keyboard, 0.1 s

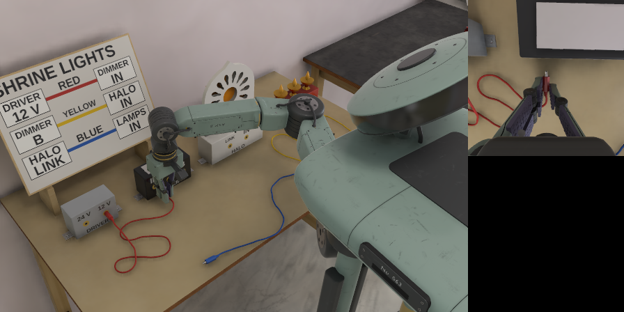R -186 985 1027, -6 100 6, 74 0 67, 12. Base. Camera 1040, 0 64 77, 100 0 0

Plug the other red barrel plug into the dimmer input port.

> a3 w2 q1 x12
